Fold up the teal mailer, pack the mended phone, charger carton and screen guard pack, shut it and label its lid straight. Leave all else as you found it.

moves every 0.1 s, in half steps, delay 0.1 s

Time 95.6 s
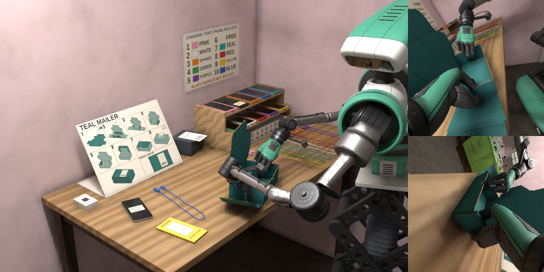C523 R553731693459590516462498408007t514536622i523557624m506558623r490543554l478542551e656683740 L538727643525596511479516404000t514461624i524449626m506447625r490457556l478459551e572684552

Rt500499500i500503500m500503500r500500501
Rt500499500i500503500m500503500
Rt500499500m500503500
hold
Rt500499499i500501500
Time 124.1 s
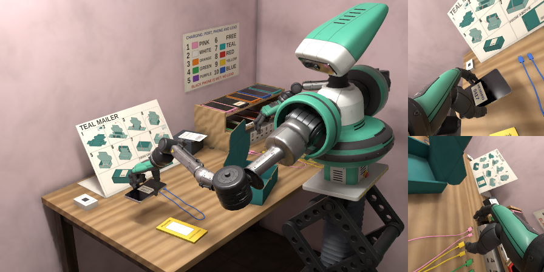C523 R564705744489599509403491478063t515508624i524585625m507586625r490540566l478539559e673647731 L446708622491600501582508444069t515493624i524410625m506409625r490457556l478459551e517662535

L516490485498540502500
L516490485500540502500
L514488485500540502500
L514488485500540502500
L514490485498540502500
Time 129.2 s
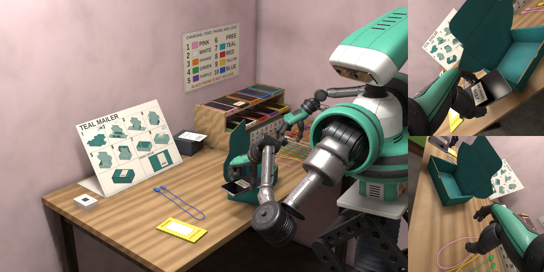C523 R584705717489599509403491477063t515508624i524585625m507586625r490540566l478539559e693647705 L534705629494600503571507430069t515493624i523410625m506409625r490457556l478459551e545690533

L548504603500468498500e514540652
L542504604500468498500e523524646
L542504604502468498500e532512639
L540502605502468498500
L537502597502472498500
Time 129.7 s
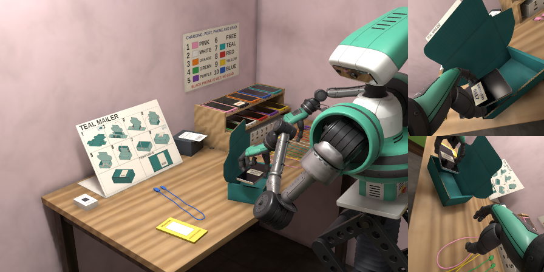C523 R584705717489599509403491477063t515508624i524585625m507586625r490540566l478539559e693647705 L545706655495600502588505452069t515493624i523410625m506409625r490457556l478459551e551695570

L525500565502482498500
hold
hold
hold
hold
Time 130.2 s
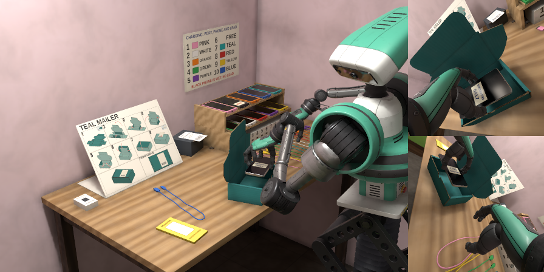C523 R584705717489599509403491477063t515508624i524585625m507586625r490540566l478539559e693647705 L550707666497600502593504462069t515493624i523410625m506409625r490457556l478459551e555694579

L489524504
L479546508
L477560506498500498500
L484558503
L492558501500502498500
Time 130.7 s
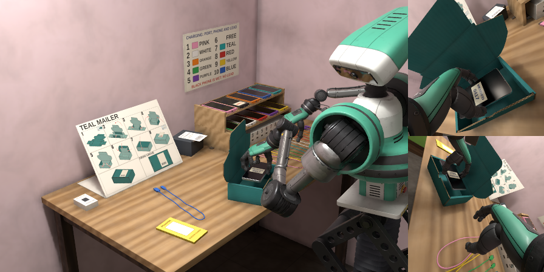C523 R584705717489599509403491477063t515508624i524585625m507586625r490540566l478539559e693647705 L546715667497600501593503462069t515493624i523410625m506409625r490457556l478459551e556696576

L496558501499500496500e504508485
L498556500499500496500e502506489
L498550498
L498540498
L500528498500500500500
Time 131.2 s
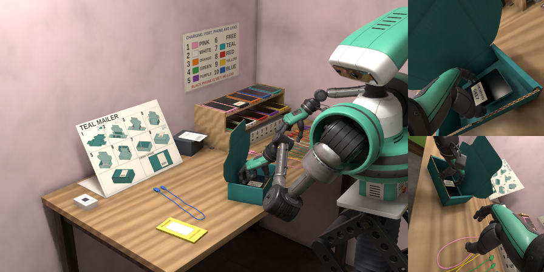C523 R584705717489599509403491477063t515508624i524585625m507586625r490540566l478539559e693647705 L545730667500600500592500462069t515493624i523410625m506409625r490457556l478459551e557698573

L500514500
hold
hold
hold
R512500532 L502510498t501488500i500506501m500506500
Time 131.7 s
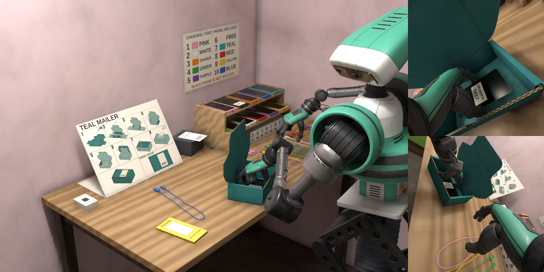C523 R584705717489599509403491477063t515508624i524585625m507586625r490540566l478539559e693647705 L545731668500600500592500462069t514493624i523410625m506409625r490457556l478459551e557698573

R522500557 L502506498t500499500i500499500m500500501
R521500551 L502490498t500501500m500499500
L504466499t500501500i500498500m500498500
L506430499500500502500t500501500i500498500m500498500
L510406496501500504500t500506500i500496500m500496500r500501502l500501501
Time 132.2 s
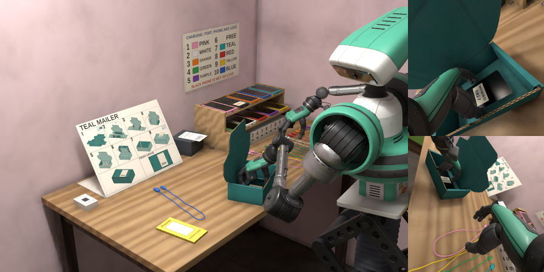C523 R587705725489599509403491477063t515508624i524585625m507586625r490540566l479539559e694645705 L546725667499600500592501462073t514495624i524407626m506407625r490457556l478459551e557698574

L511398494503500506500t500509500i500494500m500494500r500502504e484480523
R500500500 L508404488503500508500t501505500i500498500m500498500r500501503l501502505e481480518
L492438455501500504500t501506500i500495500m500495500r500501506l501501504e476492478
L475476415t501509499i500495500m500491500
L465500388498502498500t500509498r500500504l500500502
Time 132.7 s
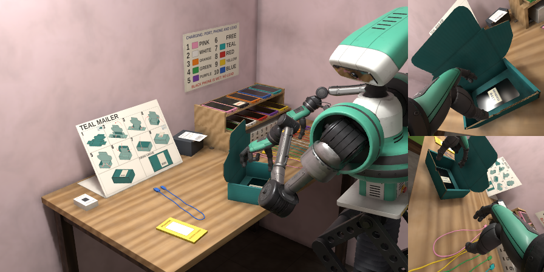C523 R587705725489599509403491477063t515508624i524585625m507586625r490540566l479539559e694645705 L545707659495600502592505462094t515507624i524398625m506399625r490459563l479461556e552695571

L464504382i500496499r500500502
L462502385i500497499r500500502l500500502
L457504390498500498500t500501500
L444504400r500501501l500500502e484476383
L428502409498502498500
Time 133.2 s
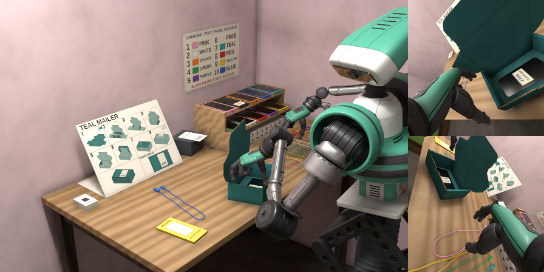C523 R587705725489599509403491477063t515508624i524585625m507586625r490540566l479539559e694645705 L534708631496600502592504461096t515513623i524394624m506394625r490459565l478461558e548695542

L412500424l501500501
L400500438500502498500
L391502454
L386500463500500498500
L385500467
